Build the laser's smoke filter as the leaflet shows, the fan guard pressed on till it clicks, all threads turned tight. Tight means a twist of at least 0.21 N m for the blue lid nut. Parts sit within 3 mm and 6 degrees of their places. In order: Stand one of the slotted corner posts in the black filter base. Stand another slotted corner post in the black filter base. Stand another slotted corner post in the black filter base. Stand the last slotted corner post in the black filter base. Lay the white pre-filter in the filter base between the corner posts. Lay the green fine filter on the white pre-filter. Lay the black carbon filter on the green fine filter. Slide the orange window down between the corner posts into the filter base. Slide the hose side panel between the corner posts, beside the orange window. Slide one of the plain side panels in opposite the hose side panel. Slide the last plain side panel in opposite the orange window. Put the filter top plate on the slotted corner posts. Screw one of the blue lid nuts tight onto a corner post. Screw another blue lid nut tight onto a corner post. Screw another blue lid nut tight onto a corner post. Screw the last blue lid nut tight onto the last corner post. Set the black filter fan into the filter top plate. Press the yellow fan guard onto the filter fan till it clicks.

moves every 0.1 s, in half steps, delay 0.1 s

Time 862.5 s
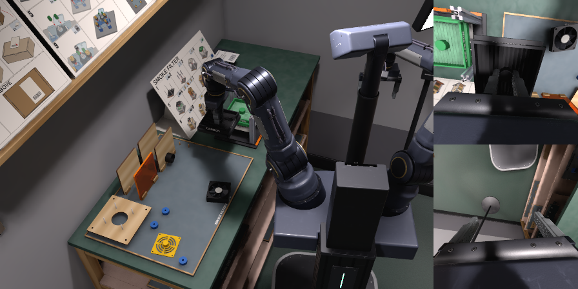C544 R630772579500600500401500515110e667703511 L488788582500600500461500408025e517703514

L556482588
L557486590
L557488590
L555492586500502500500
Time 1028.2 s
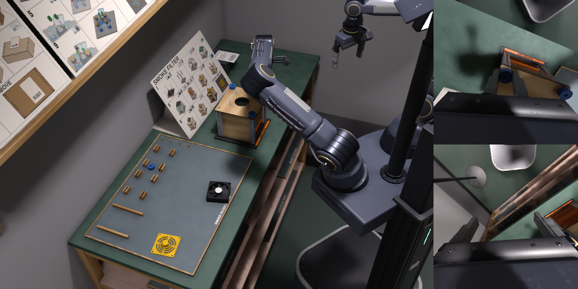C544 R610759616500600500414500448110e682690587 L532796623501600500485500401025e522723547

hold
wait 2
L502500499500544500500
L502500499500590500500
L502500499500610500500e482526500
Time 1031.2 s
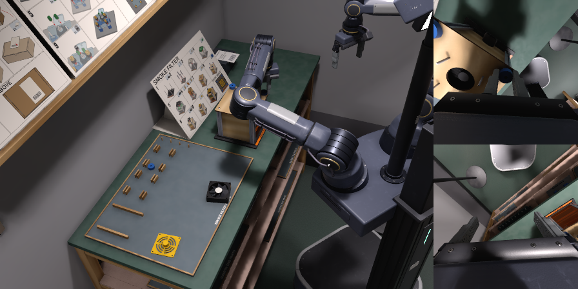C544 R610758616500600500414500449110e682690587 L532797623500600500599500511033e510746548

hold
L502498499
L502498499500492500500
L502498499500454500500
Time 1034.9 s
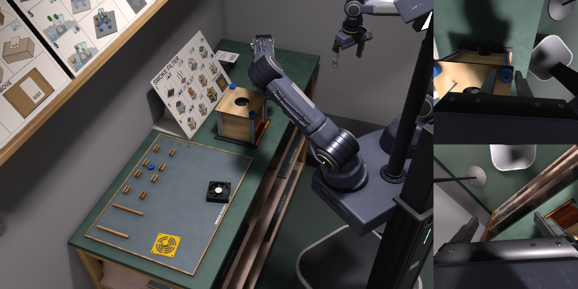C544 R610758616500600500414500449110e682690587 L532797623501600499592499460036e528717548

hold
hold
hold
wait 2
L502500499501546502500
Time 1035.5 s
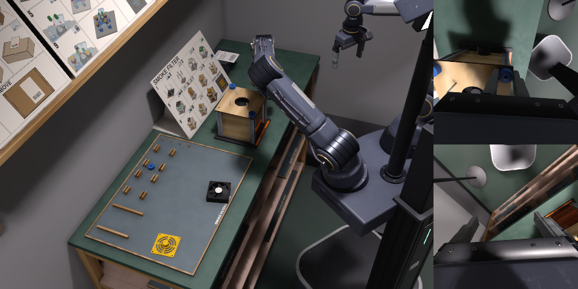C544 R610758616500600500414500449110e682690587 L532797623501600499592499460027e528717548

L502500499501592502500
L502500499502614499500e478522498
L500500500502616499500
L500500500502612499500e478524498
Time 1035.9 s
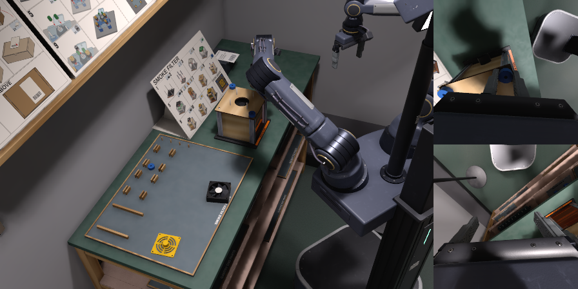C544 R610758616500600500414500448110e682690587 L532797623501600499551499414027e524720547

L500500500502612499500
L500500500502612499500e480524497
L500500500502614499500
L500500500502616499500e481526499
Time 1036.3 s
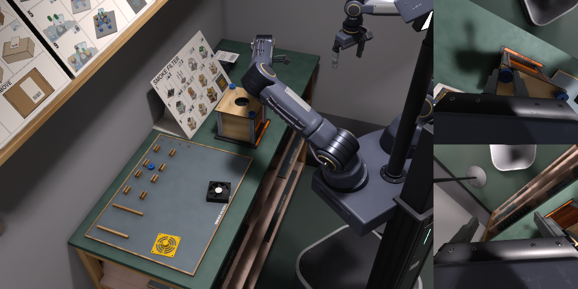C544 R610758616500600500414500449110e682690587 L532797623500600499472499404027e521725547

L500500500502614499500
L500500500502614499500e483526498
L500500500501614497500
L500500500501612497500
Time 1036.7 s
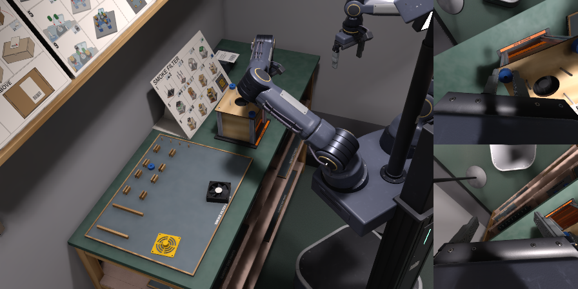C544 R610759616500600500414500449110e682690587 L532797623500600499410499456027e518729547

L501500502503614496500e484526500
L501500502503614496500
L501500502503614496500e485528501
L503500501502612499500
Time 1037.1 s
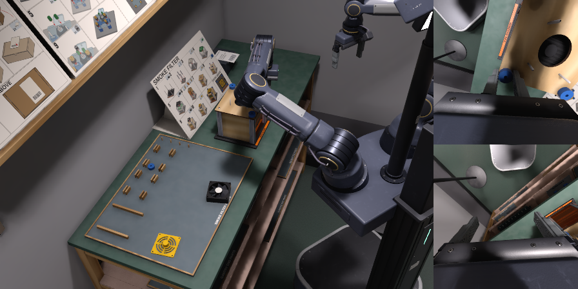C544 R610758616500600500414500448110e682690587 L532797623500600499406501535026e515734547

L503500501502616499500e487528500
L503500501501614497500
L502500499501614497500
L502500499501616497500e492522502
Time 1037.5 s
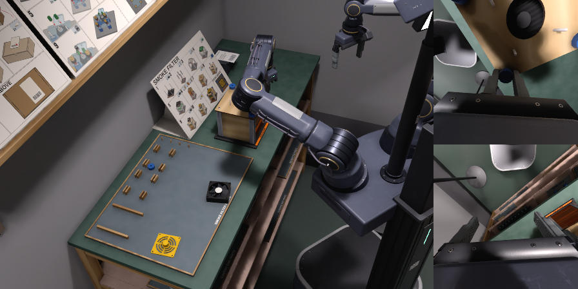C544 R610758616500600500414500449110e682690587 L532797623500600499462501593026e513738547

L502500499501614497500
L502500499501616497500e491526505
L502500499502614499500
L502500499502614499500e494522506
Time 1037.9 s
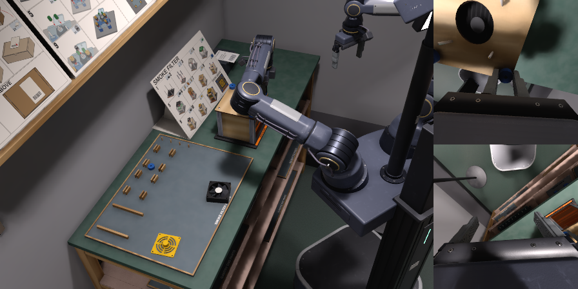C544 R610758616500600500414500448110e682690587 L532797623500600499542500591026e511742548

L502500499501614497500
L502500499501614497500e494524506
L502500499502606499510
L502500499502568499500
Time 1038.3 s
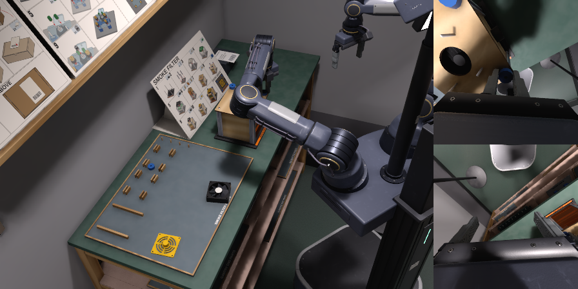C544 R610758616500600500414500448110e682690587 L532797623500600499595500532026e510746548

L502498499502528499500
hold
hold
hold
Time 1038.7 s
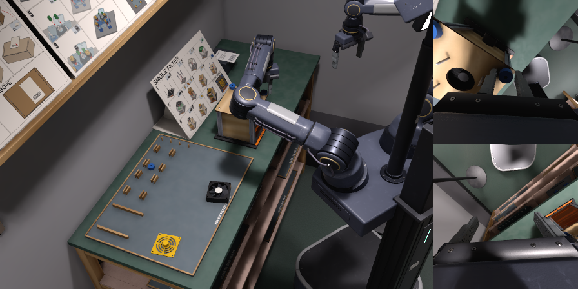C544 R610759616500600500414500449110e682690587 L532797623500600500599500511036e510746548

L502500499500492500500
L502500499500454500500e501500502
L502498499500412500500
L501498497500390500500e504488500
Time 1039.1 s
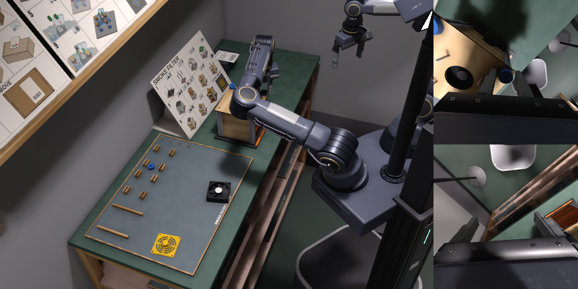C544 R610759616500600500414500449110e682690587 L532797623501600500595500533036e510745548

L501498497498388501500
L502498499498388501500e505488502
L502498499500386500500
L502498499500386500500
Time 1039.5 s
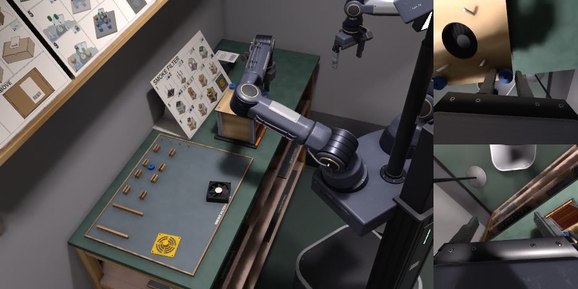C544 R610758616500600500414500448110e682690587 L532797623501600499541500591036e512742548

L501498497498386501500e506484499
L504498498498388501500
L502498499500388500500
L502498499501386502500e508480498
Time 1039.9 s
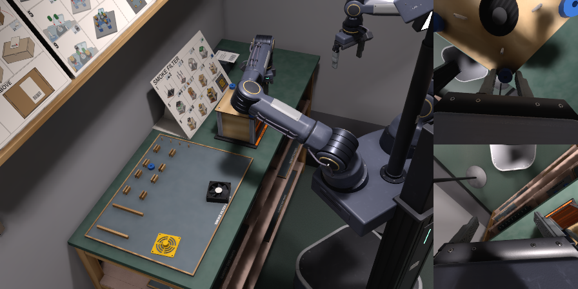C544 R610758616500600500414500449110e682690587 L532797623501600499461501592036e513737547

L501498497498388501500
L501498497498386501500
L502498499500386500500e509482500
L502498499500388500500
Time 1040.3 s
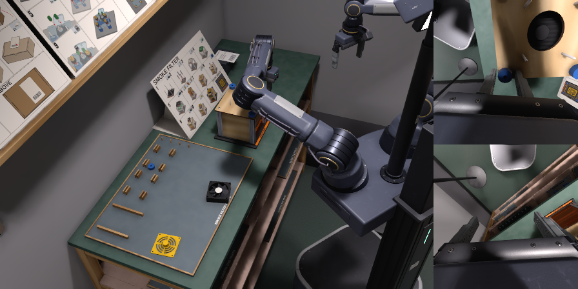C544 R610758616500600500414500449110e682690587 L532797623500600499406501535036e515733547

L501500497500386500500
L501498497500388500500e512480501
L504498498498384501500
L502498499498388501500e514484504
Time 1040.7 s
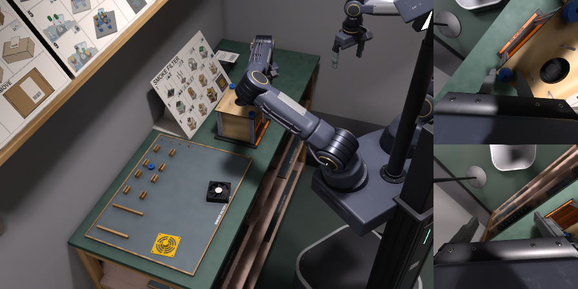C544 R610758616500600500414500449110e682690587 L532797623501600499416500446036e518729547

L502498499500386500500
L501498497500386500500
L501498497500384500500e515480503
L502498499498386501500
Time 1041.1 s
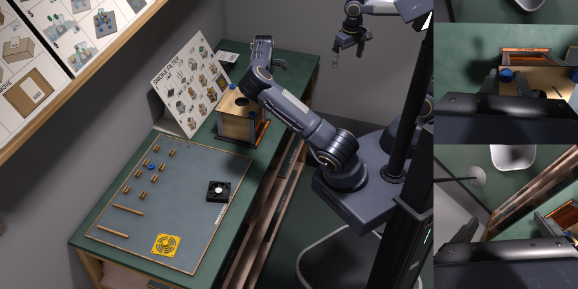C544 R610758616500600500414500449110e682690587 L532797623501600499483500402036e521724547

L502498499498386501500e515484503
L502498499501386502500
L501498497501386502500
L501498497500388500500e516482505
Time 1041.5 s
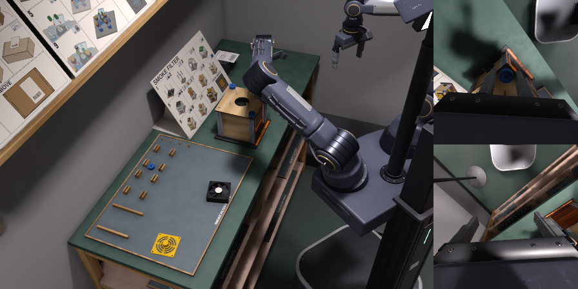C544 R610758616500600500414500449110e682690587 L532797623501600500553499415036e525719547

L502498499500396500500
L501500497500432500500
L502498499500474500500
hold
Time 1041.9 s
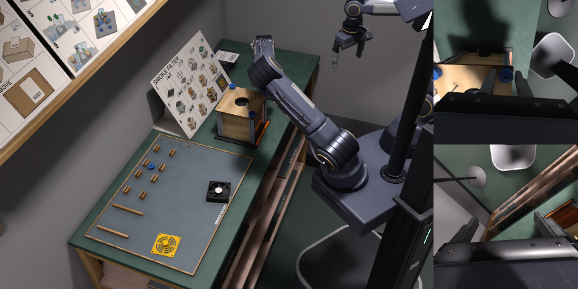C544 R610758616500600500414500449110e682690587 L532797623501600500591499460036e528717548

L502498499500500500463
hold
hold
hold
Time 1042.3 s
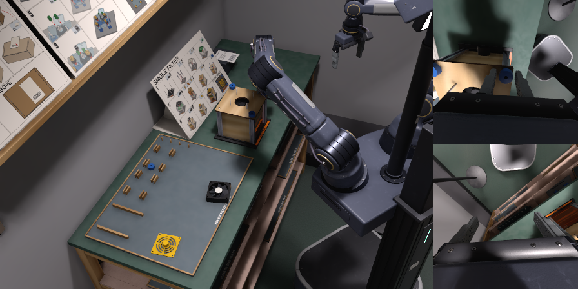C544 R610758616500600500414500449110e682690587 L532797623501600500592499460029e528717548

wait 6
L500500496
hold
hold
hold
L500500496500546500500e488512499
L500500496500592500500
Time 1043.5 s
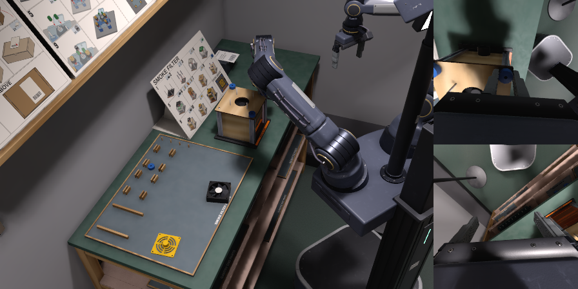C544 R610759616500600500414500449110e682690587 L532797623501600500590499457026e527718547

L498500496501610502500e478524498
L498500496502614499500
L498500496502616499500
L498500496502616499500e481522499
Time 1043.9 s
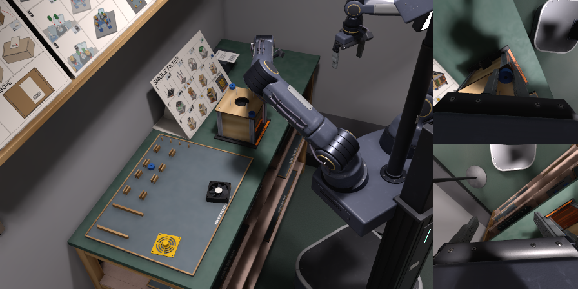C544 R610758616500600500414500449110e682690587 L532797623501600499533499406026e523722547

L499500498503616501500
L499500498503614501500e481526499
L499500498502616499500
L499500498502612499500
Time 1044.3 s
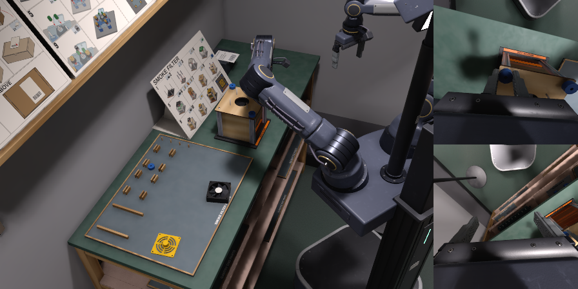C544 R610759616500600500414500449110e682690587 L532797623501600499453499412026e520726547

L499500498502616499500e481526499
L499500498502616499500
L500500500502612499500
L500500500501612497500e486528503
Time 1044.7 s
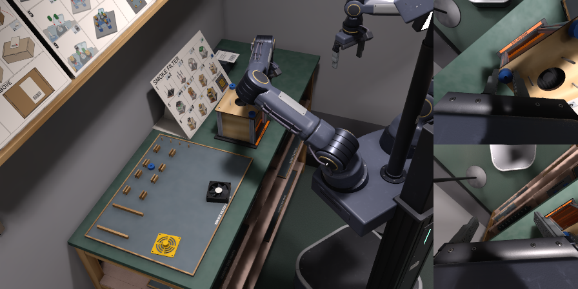C544 R610758616500600500414500448110e682690587 L532797623500600499401500485026e517731547

L500500500501612497500
L500500500501614497500
L500500500501614497500e487526500
L500500500501614497500
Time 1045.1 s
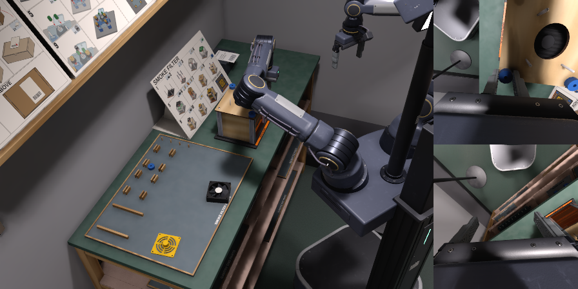C544 R610758616500600500414500448110e682690587 L532797623500600499422500562026e514735547

L502500499501614497500e488528502
L502500499501616497500
L502500499501616497500e491526505
L502500499500612500500
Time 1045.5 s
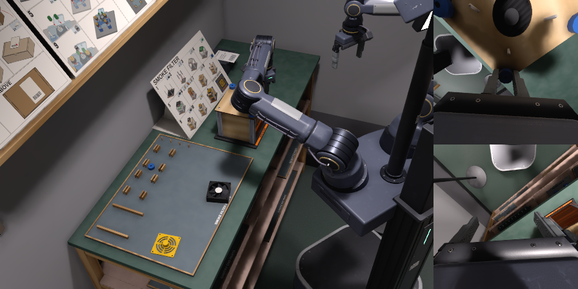C544 R610759616500600500414500449110e682690587 L532797623500600500482500598026e512740547

L502500499500614500500e493524504
L502500499502612499500
L501500497502612499500
L501500497502616499500e495520503
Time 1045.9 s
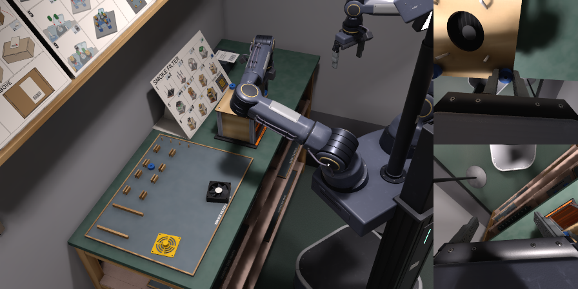C544 R610758616500600500414500449110e682690587 L532797623500600499560500580026e511743548

L501500497501614497500
L501500497501606497510e495520503
L501500497501568497500
hold
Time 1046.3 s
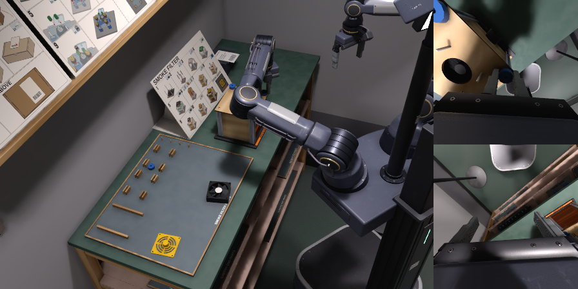C544 R610758616500600500414500449110e682690587 L532797623500600499599500516027e510747548

hold
L504498498500492500500
L504498498500454500500e500500500
L502498499500414500500
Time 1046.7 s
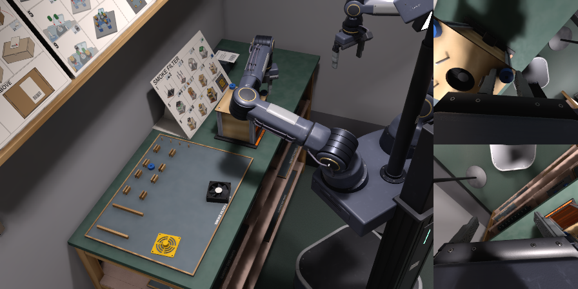C544 R610758616500600500414500448110e682690587 L532797623501600499599500517036e510747548

L502498499500392500500
L502498499499386503500e506482499
L502498499499388503500
L502498499500388500500e504486500
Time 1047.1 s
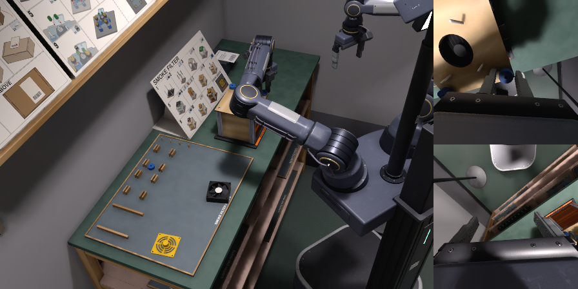C544 R610759616500600500414500449110e682690587 L532797623500600499559500581036e511743548

L501496497500386500500
L501498497500384500500e506484499
L502498499500386500500
L502498499498386501500e507484501
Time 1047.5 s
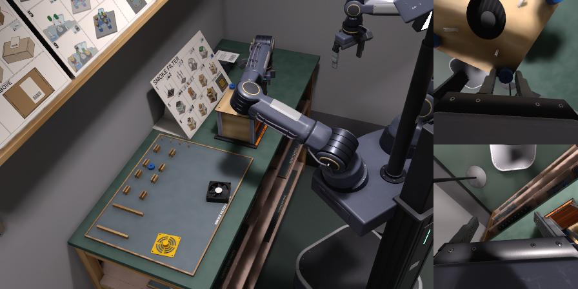C544 R610759616500600500414500449110e682690587 L532797623501600500481500598036e512739547

L502498499498386501500
L501500497500386500500e509482500
L501498497500386500500
L503498496500388500500e510482502
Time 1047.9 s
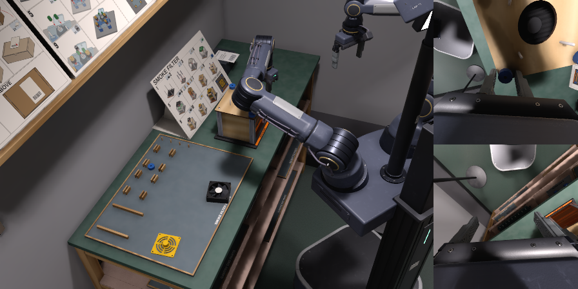C544 R610759616500600500414500449110e682690587 L532797623501600500415501553036e514735546

L502496499498386501500
L502500499498386501500e511482503
L502498499500384500500
L502498499500388500500e512482501
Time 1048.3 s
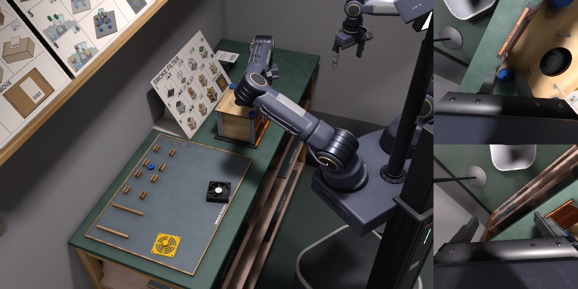C544 R610758616500600500414500448110e682690587 L532797623501600499404500474036e517730546

L501498497500388500500
L501498497498388501500e513482502
L501498497498388501500
L502500499500386500500
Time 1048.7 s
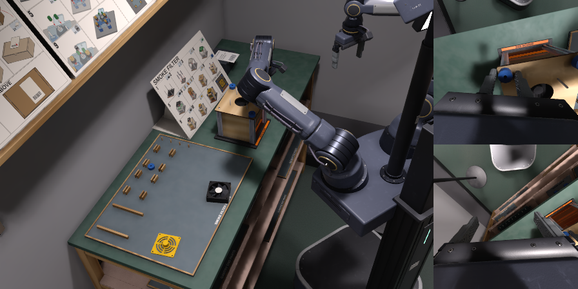C544 R610758616500600500414500448110e682690587 L532797623501600499453500412036e520726547

L502498499501386502500e517480502
L502498499498386501500
L501498497498384501500e516484505
L502498499500384500500
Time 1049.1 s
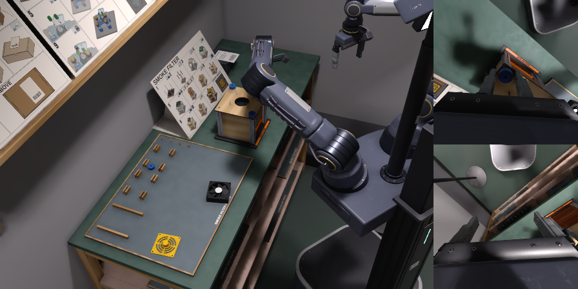C544 R610759616500600500414500449110e682690587 L532797623501600499533499406036e524721547

L502498499501386502500
L501498497501394502500e516482505
L501498497500432500500
L501498497500474500500
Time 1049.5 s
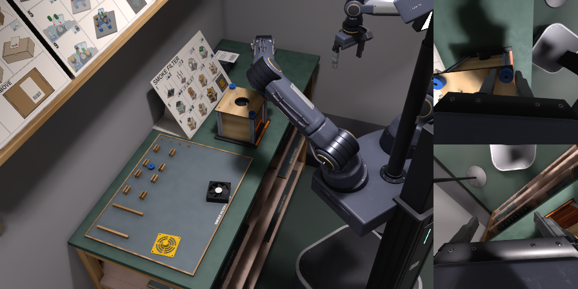C544 R610758616500600500414500448110e682690587 L532797623501600500590499456036e527718547

hold
L502498499500500500464
hold
hold
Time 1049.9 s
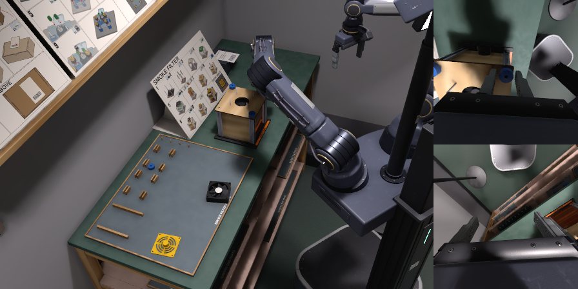C544 R610758616500600500414500449110e682690587 L532797623501600500592499460036e527718547

hold
hold
hold
hold
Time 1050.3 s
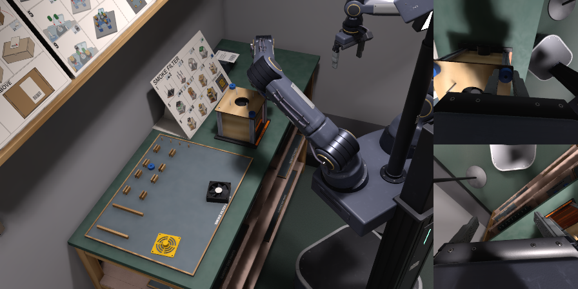C544 R610758616500600500414500449110e682690587 L532797623501600499592499460025e527718547

hold
L499500498501546502500
L499500498500592500500e483518498
L499500498502612499500
L502500499502612499500
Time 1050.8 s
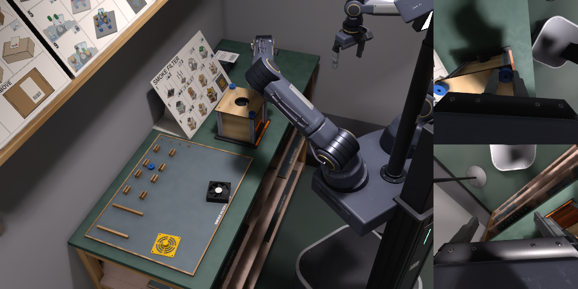C544 R610758616500600500414500449110e682690587 L532797623501600499560499420025e524720547

L502500499502614499500e480524497
L502500499502616499500
L501500497502612499500e480526497
L501500497502612499500
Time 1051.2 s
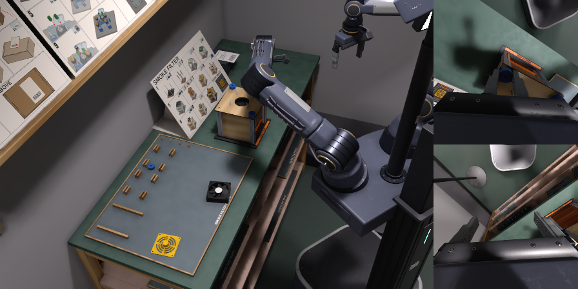C544 R610759616500600500414500449110e682690587 L532797623500600499482499402025e521724547

L501500497501614497500
L501500497501614497500e481526499
L501500497501614497500
L501500497501614497500e481528499
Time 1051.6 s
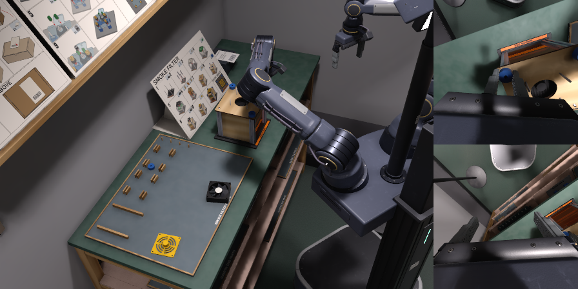C544 R610758616500600500414500449110e682690587 L532797623500600499416499446025e518729547

L501500497501614497500
L501500497501612497500e485528501
L501500497501614497500
L501500497500614496500
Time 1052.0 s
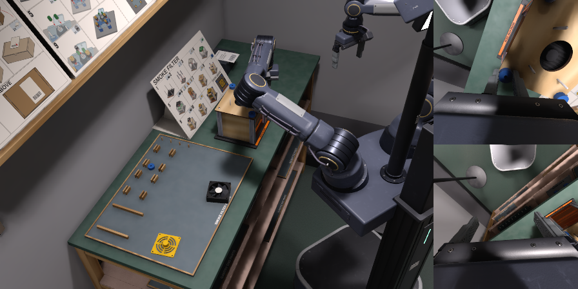C544 R610759616500600500414500449110e682690587 L532797623499600500403499526025e515734547

L501500497500614496500e488526502
L501500497499614498500
L501500497499612498500e488528504
L499500498499612498500
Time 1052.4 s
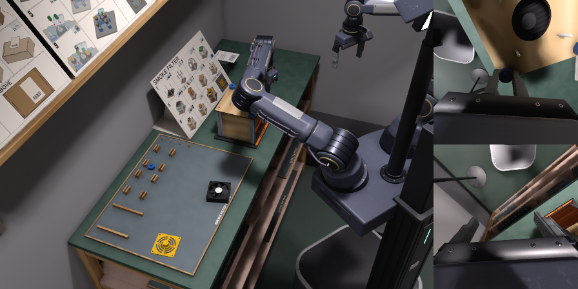C544 R610758616500600500414500448110e682690587 L532797623500600500453500588025e513738547

L499500498499614498500
L499500498499616498500e493524504
L499500498499612498500
L499500498499614498500e494524506
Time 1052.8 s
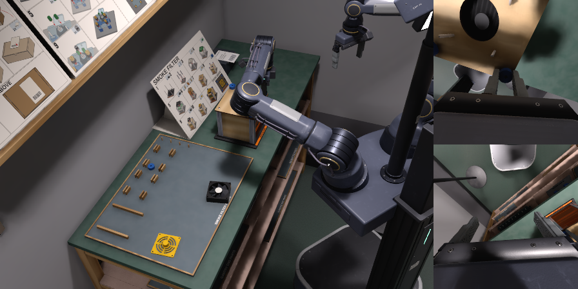C544 R610759616500600500414500449110e682690587 L532797623500600500533500594025e511742547

L499500498500612500500
L499500498500612500500e496520505
L499500498499614498500
L499500498501606497511e496520505
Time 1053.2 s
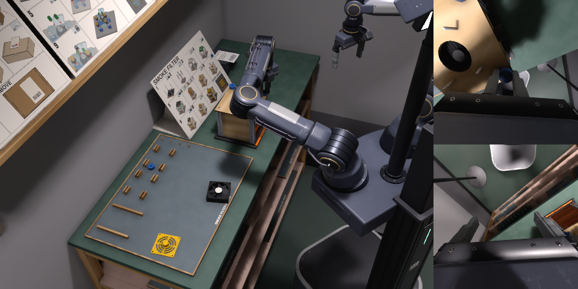C544 R610759616500600500414500449110e682690587 L532797623500600499591500541025e510746548

L499500498502568499500
L500500500500524500500
hold
hold
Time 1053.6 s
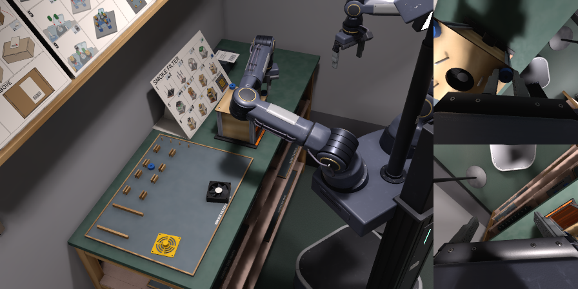C544 R610758616500600500414500448110e682690587 L532798623500600499599500511036e510747548

L504498498
L504496498500494500500
L504496498500458500500
L502498499500416500500e502492499
